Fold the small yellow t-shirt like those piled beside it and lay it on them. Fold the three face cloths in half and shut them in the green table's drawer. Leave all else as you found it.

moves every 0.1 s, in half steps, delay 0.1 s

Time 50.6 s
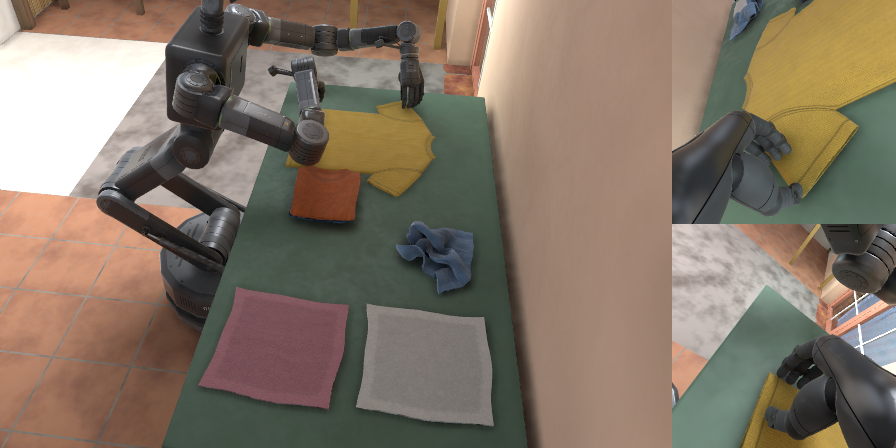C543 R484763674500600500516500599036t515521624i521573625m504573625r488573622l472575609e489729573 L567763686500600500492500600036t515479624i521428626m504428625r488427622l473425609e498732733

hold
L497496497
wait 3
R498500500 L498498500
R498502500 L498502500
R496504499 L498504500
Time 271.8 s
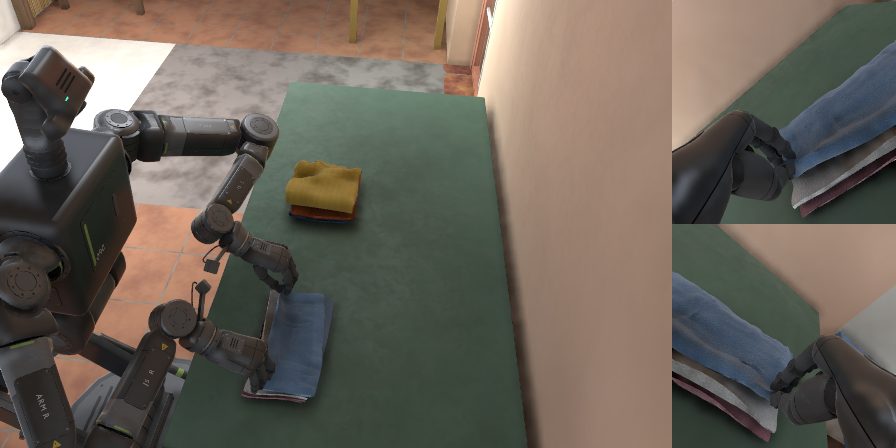C543 R469755410522598498597478488000t516538625i522552626m508552626r487547622l472549610e405731343 L477755466522598497403522512000t517455621i523440626m505446624r488450621l472447609e458709548

hold
hold
Lm500512494l500501500
hold
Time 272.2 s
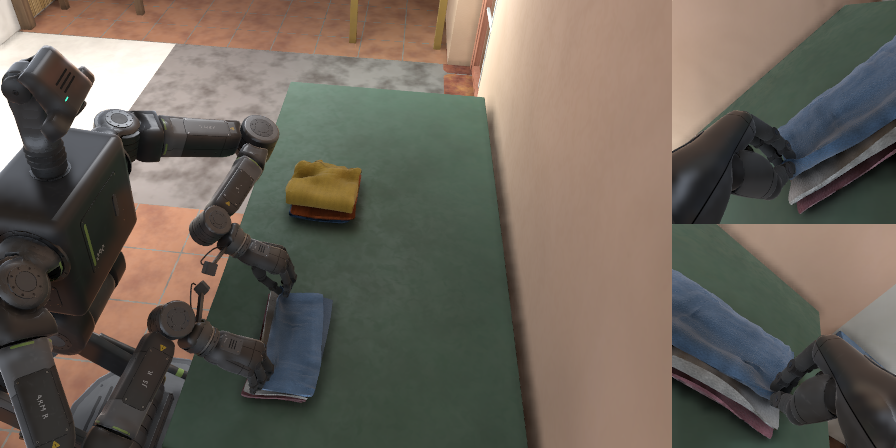C543 R469755410522598497597478488000t516538625i522552626m508552626r487547622l472549610e404731343 L476755466522597498403522512000t518454621i523440626m505446624r488450621l472447609e458710548

hold
R500500500
hold
hold
L498498501
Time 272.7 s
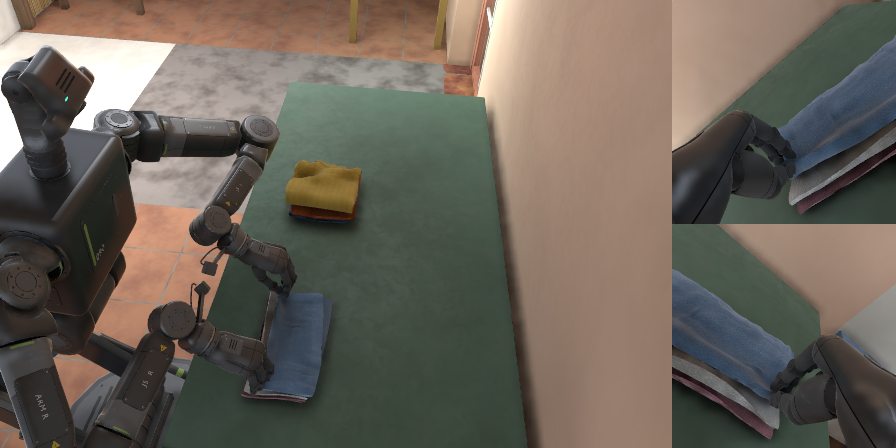C543 R469756410522598497597478487000t516538625i522552626m508552626r487547622l472549610e404731343 L476755466522597498403522512000t518454621i523440626m507446625r488450621l472448609e458710548

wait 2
R495502503 L497502503500500502500
R493504504500500502500 L495506503499500504500e501496502
R491506504499500504500 L493508504499500504500
R493506504501500504500 L493508504501500504500
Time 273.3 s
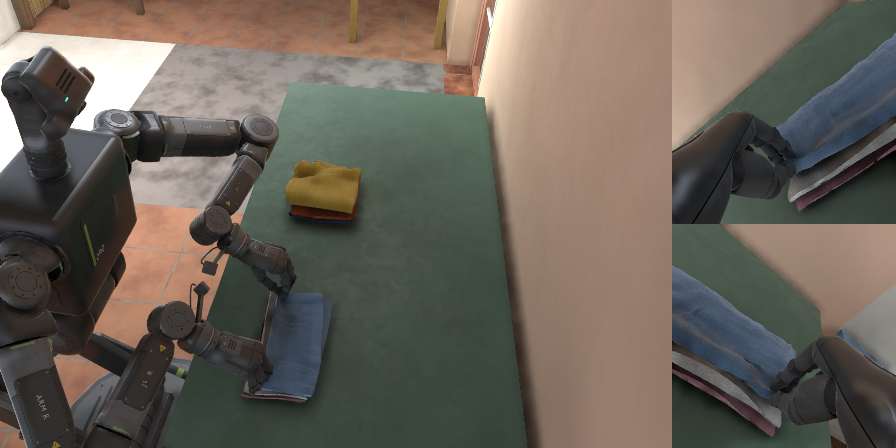C543 R468757411521598497597479487000t516538625i522552626m508552626r487547622l472549610e404732344 L476756466521598497403521512000t518454622i523440626m507446625r488450621l472448609e458709548

L495506503
hold
hold
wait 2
R496498501499498504500t506544474i496473486 L496498501500500502500t504466478i496528487
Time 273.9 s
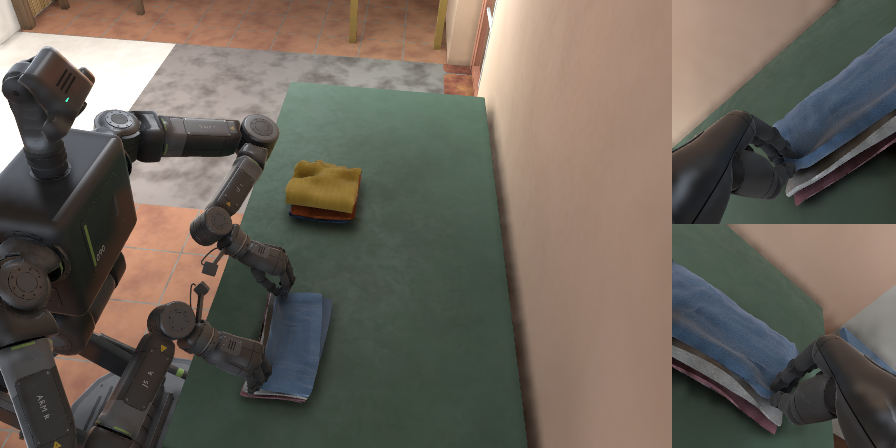C543 R468757411520598498597480487000t516538625i522552626m508552626r487547622l472549610e404732344 L475757467519598498403519512000t518454622i523440626m507446625r488450621l472448609e458710549

R494500501501498506500t503532483i497483491m497493495r499506500l499506501 L493498502501500506500t501478488i497519492m498506497r499495501l499495501
R492498500500500508500t500506496i499505499m498507498r500514501l498516501 L491498502500500508500t499503499i498502497m498493499r500488501l499486501
R492498500500500508500t499486500i499518499m499514500r499522500l500524500e506492499 L493498502500500508500t497521502i498491499m498485500r500484500l500481500
R493498502500500508500t500482501i498517499m499519501r500516500e508492500 L494498501501500506500t497525503i498489499m499483500r500483500
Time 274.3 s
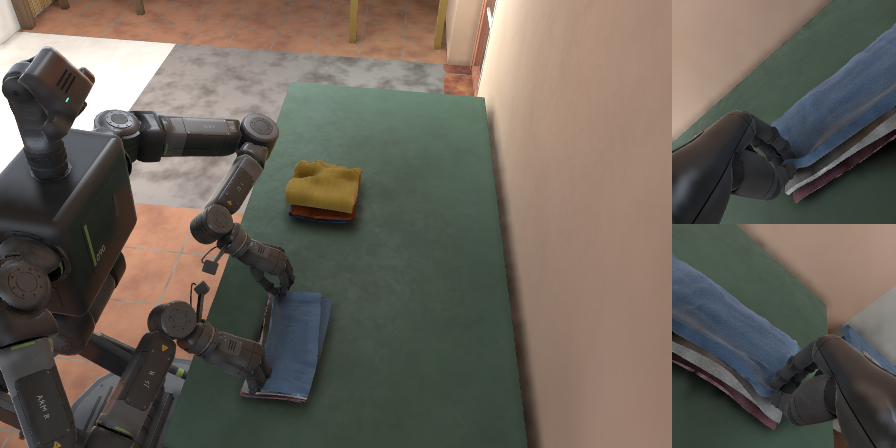C543 R467758411515599498598485488000t515540623i523556626m505555624r487556622l470559611e405732344 L474757467515599498402515512001t518456621i522439625m505442624r487442622l471440610e458709549

R493500502500500508500t500479501i498517499m498517501r501509499l502510499 L493500502502500507500t498524503i499488501r500490499l501492499
R493500502501500506500t500491500i499507500m498508500r501505499l501503499 L491500502502500507500t499510501i500495500m500495501r500494500l501495500
R494498501501500506500t500498500i500502500m499501500 L493498502500500508500t500501500l501497500
R494496501502500507500t500502500 L494498501500500508500i500501500m500501500
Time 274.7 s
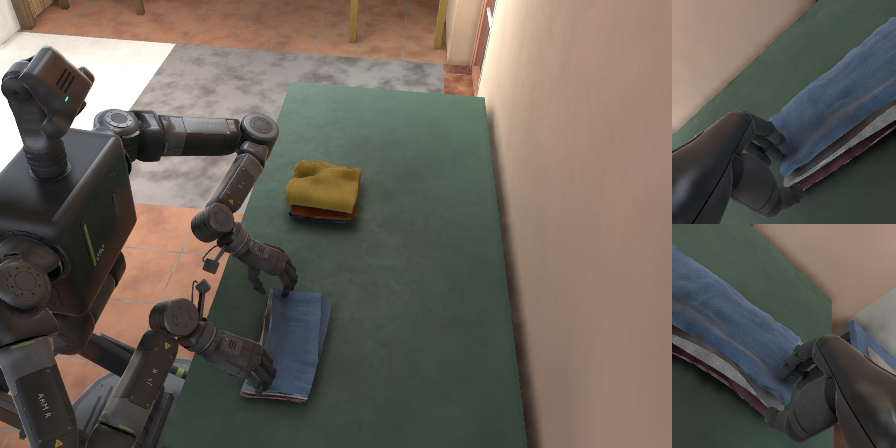C543 R465758411510599498599490488037t515520624i520573625m504573625r488570621l472573609e406731344 L472758467510599499401510513037t515480624i521428625m504427625r487429622l472427609e458709549

R494498501502500509500i500499500 L494498501500500508500m500501500
R494498501500500508500t500501500 L494498501501500506500
R491498502500500508500 L493498502501500506500
R489496503501500511500 L491496504501500511500
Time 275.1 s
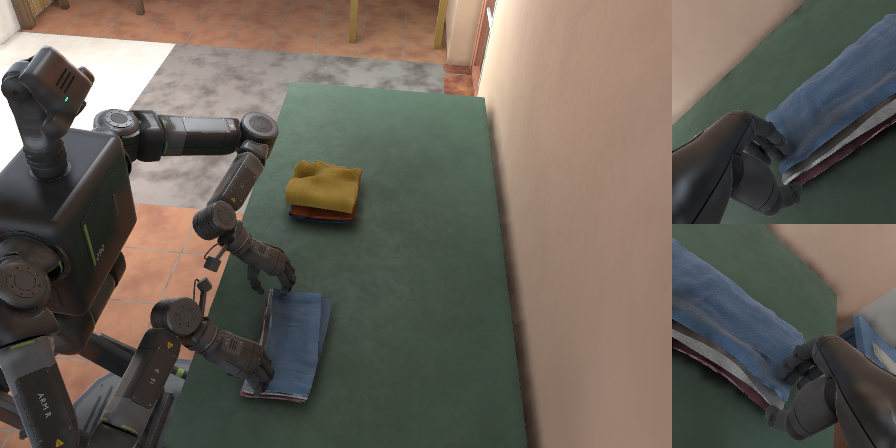C543 R464758411504600499599495488034t515522624i521572625m504571625r488572621l472573609e407730344 L471758467505600499401505513035t515478624i521428625m504428625r487428622l473426609e458708549

R487494503501500513500 L487494503503500513500
R487494501501500515500 L487492501502500515500
R489492501501500513500 L487492501501500513500
R496484501501500511500 L494484501500500510500
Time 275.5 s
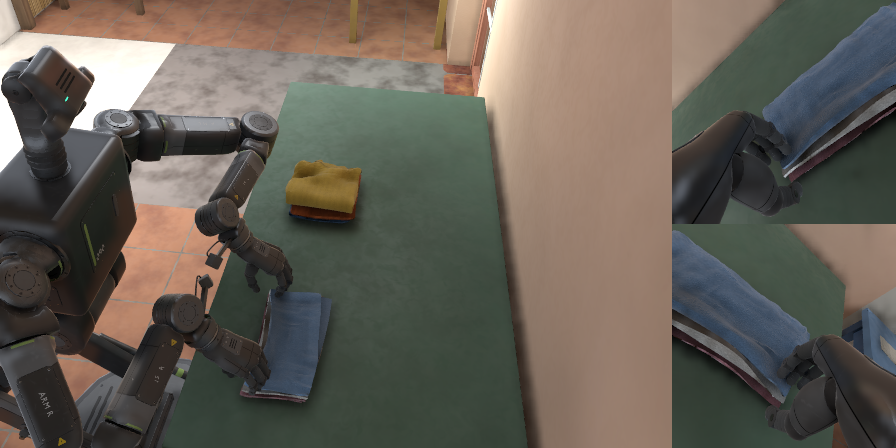C543 R461757412494600500599506488034t515522624i521572625m504571625r488572621l472573609e409730345 L468757468495600500401495513034t515478624i521428625m504428625r487428622l473426609e458707549

R502474500 L500476502
R506468499 L506470501501500502500
R506470501500500502500 L506470499501500502500
R502480500 L504480499
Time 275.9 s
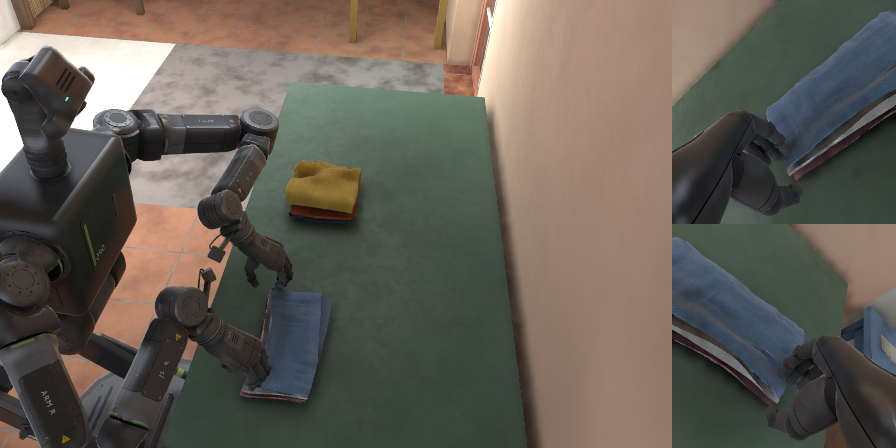C543 R462752412492600500599508488034t515522624i521572625m504571625r488572621l472573609e411728345 L469752468492600501401492513034t515478624i521429625m504428625r487428622l473426609e459705549

hold
hold
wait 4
L500500500
hold
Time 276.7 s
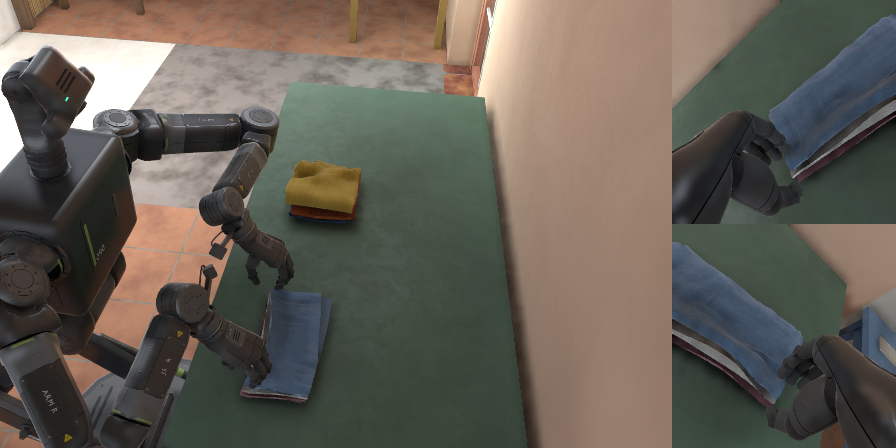C543 R462751412491600500599509488034t515522624i521572625m504571625r488572621l472573609e413728346 L469751468491600501401491513034t515478624i521429625m504428625r487428622l473426609e459704549

hold
L498498501
hold
B497501500
B488502500
B475504500
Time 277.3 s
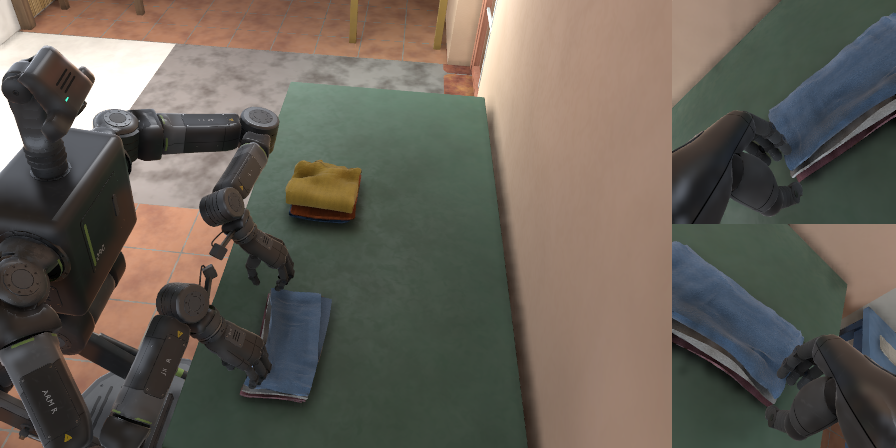C543 R461751412491600501599509488034t515522624i521572625m504571625r488572621l472573609e411728346 L469751468491600501401491513034t515478624i521429625m504428625r487428622l473426609e457704550

B463505500
B451507500
B442508500
B437509501
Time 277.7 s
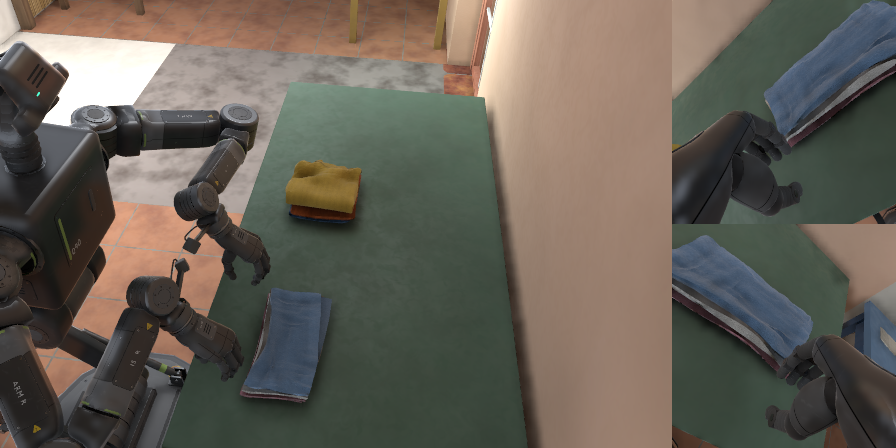C543 R442751417491600500599509488034t515522624i521572625m504571625r488572621l472573609e393727351 L449751473491600501401491513034t515478624i521429625m504428625r487428622l473426609e439704555

B436509501
B436509500
B441508500
B446507500
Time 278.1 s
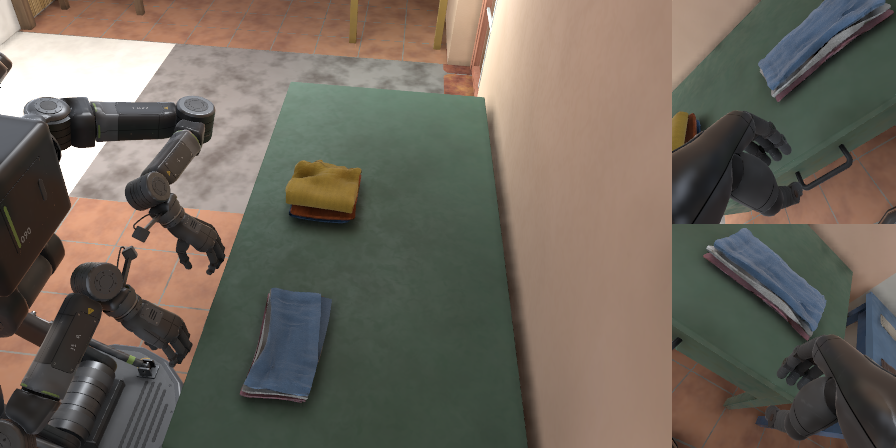C543 R416751424491600500599509488034t515522624i521572625m504571625r488572621l472573609e367728359 L423751481491600501401491512034t515478624i521429625m504428625r487428622l473426609e413704562

B457506500
B468505500
B480503500
hold
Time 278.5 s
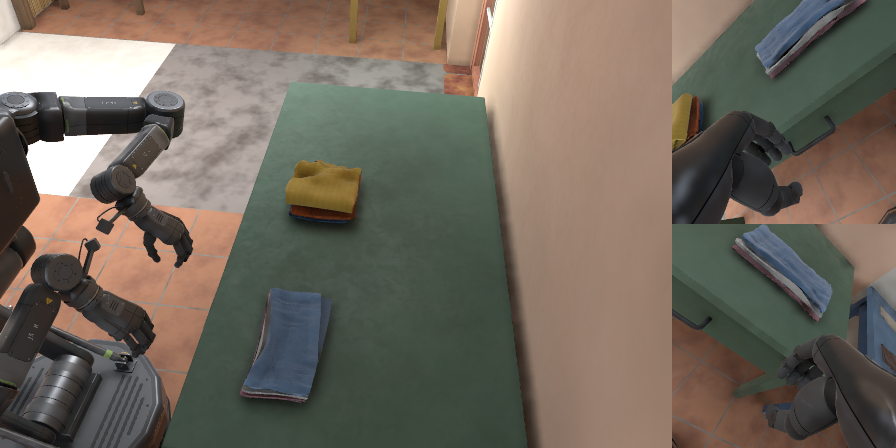C543 R402750428492600500599508488034t515522624i521572625m504571625r488572621l472573609e354728362 L409751484492600501401492512034t515478624i521429625m504428625r487428622l473426609e400704565

hold
hold
hold
hold
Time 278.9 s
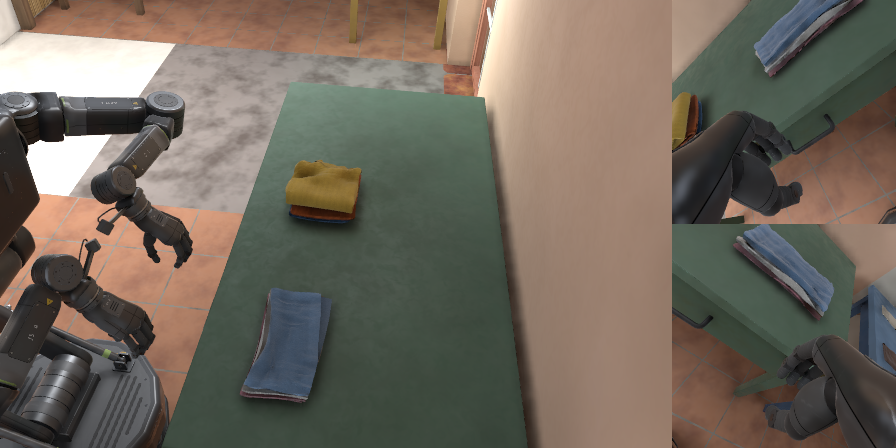C543 R402751428491600500599509488034t515522624i521572625m504571625r488572621l472573609e353728363 L410751484491600501401491512034t515478624i521429625m504428625r487428622l473426609e398704566

hold
R498498501
hold
hold
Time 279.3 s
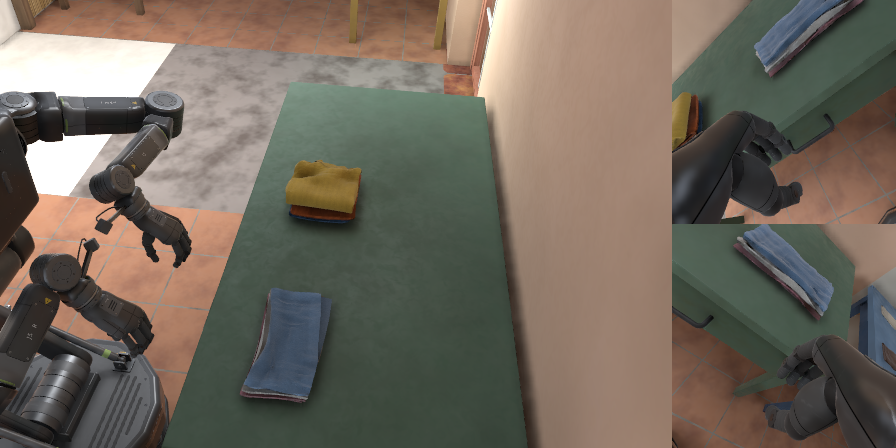C543 R402751428491600500599509488034t515522624i521572625m504571625r488572621l472573609e353728363 L409751484491600501401491512034t515478624i521429625m504428625r487428622l473426609e398704566

hold
L503516503492500490500i500501500m500501500r500501500
L507532504486500480500t500497500i500502500l500501500
L507542506483502477500t500500501i501500500
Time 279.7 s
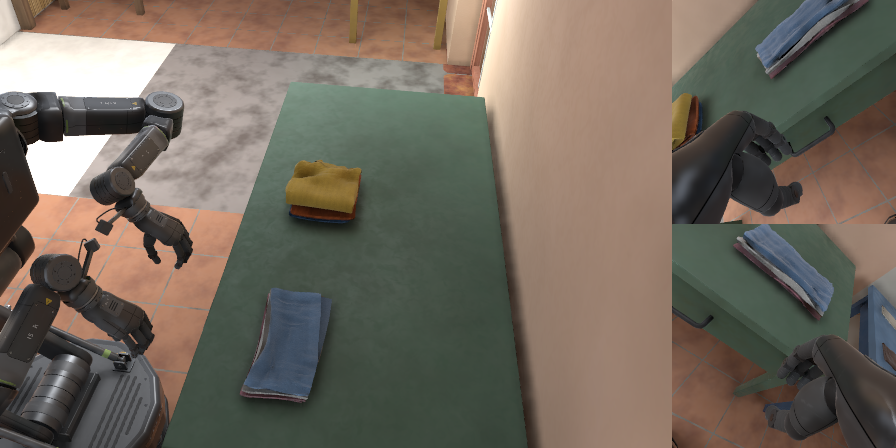C543 R402751428491600500599509488034t515522624i521572625m504571625r488572621l472573609e353728363 L410754484498600497401498513033t515477624i521429625m504429625r487429622l473426609e396707568

L507542506481502477500t500499500i501500500
L509542506481502475500t500501500i500499500
L509542504481502475500
L507542504481502475500e467534527
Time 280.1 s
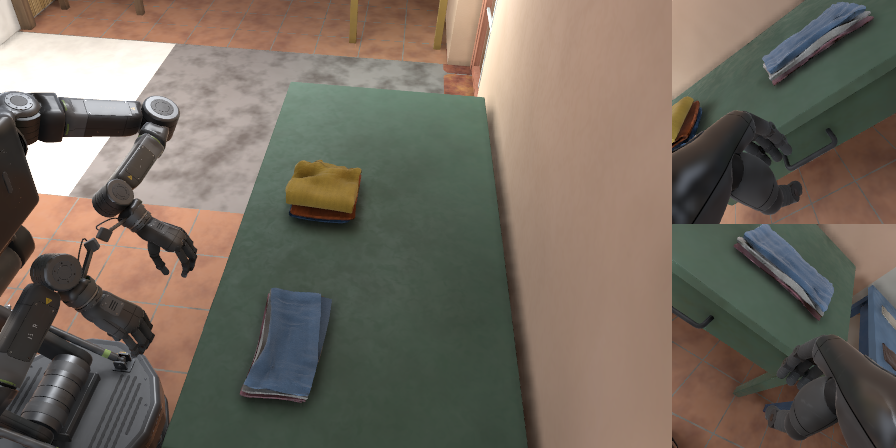C543 R402751428491600500599509488034t515522624i521572625m504571625r488572621l472573609e353728363 L412762485512598486402514513033t515477624i521429625m504429625r487429622l473427609e391713573

L509544504481502477500e466532522
L514542501483502477500e469530519
L519542497485504478500e472530512
L524540494485506478500
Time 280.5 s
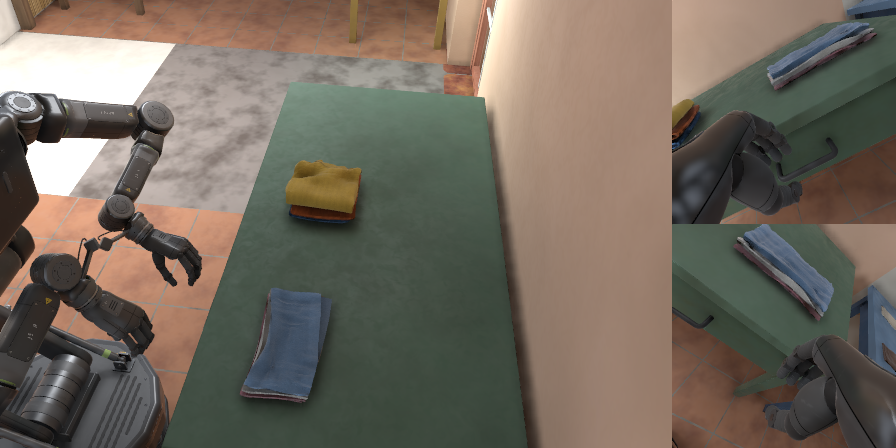C543 R402751428491600500599509488034t515522624i521572625m504571625r488572621l472573609e353728363 L416771485527593473406531512033t515477624i521429625m504429625r487429622l473427609e385719578

L524542494485506478500
L524540494483506477500
L522542493483506477500
L522540493485506478500e483532492
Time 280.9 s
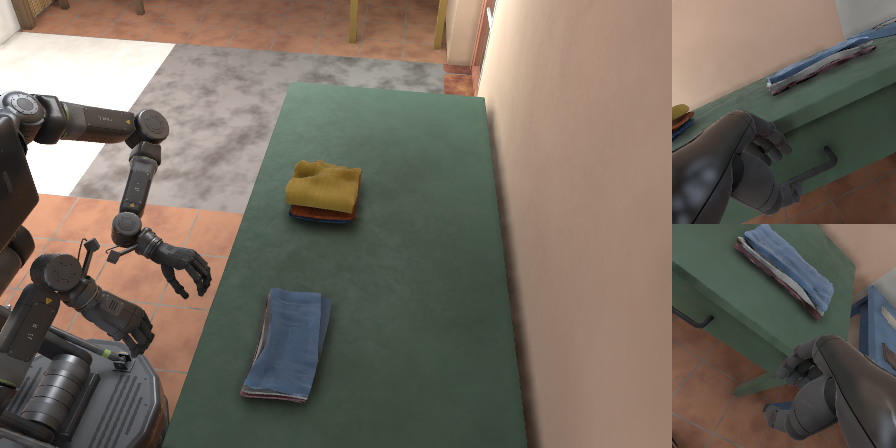C543 R402751428491600500599509488034t515522624i521572625m504571625r488572621l472573609e353728363 L421779483539584462412546512033t515477624i521429625m504429625r487429622l473427609e380726579

L520538495486504480500e487530486
L513524497491504485500
hold
hold
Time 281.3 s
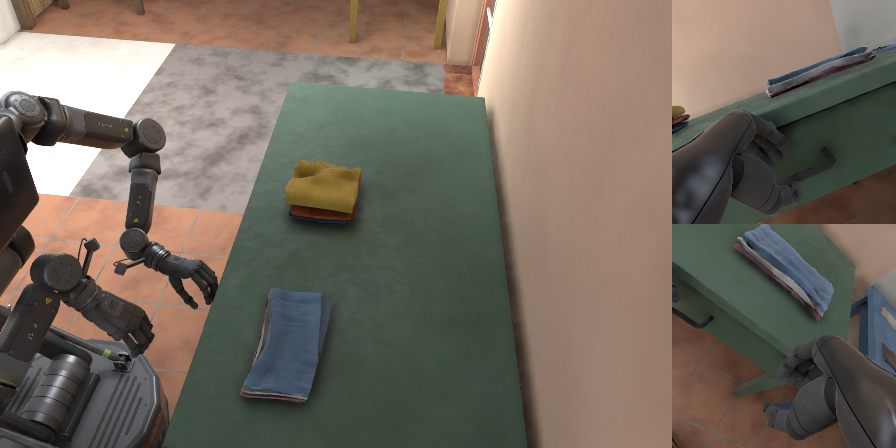C543 R402751428491600500599509488034t515522624i521572625m504571625r488572621l472573609e353728363 L425786482547576455419557511033t515477624i521429625m504429625r487429622l473427609e377731578

hold
hold
L508510494
L514522487
L517530482
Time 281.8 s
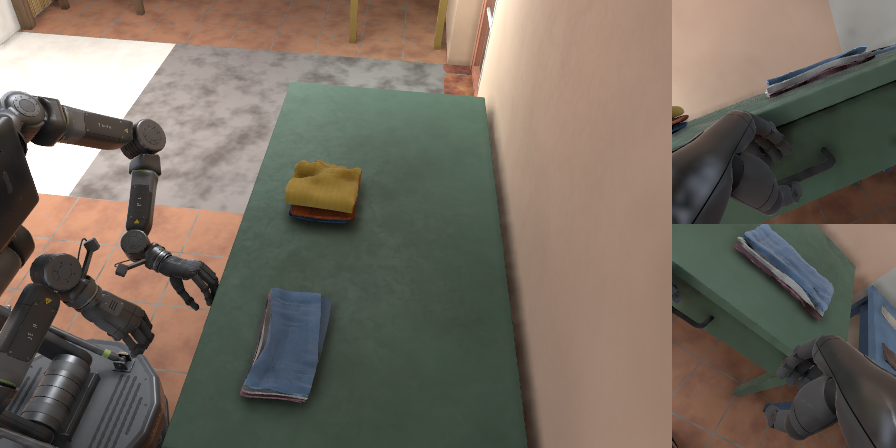C543 R402751428491600500599509488034t515522624i521572625m504571625r488572621l472573609e353728363 L426787481547575455419557511033t515477624i521429625m504429625r487429622l473427609e377732577

L517528482498498500500
L519528482
L516526485e511512474
L511516490e508504483
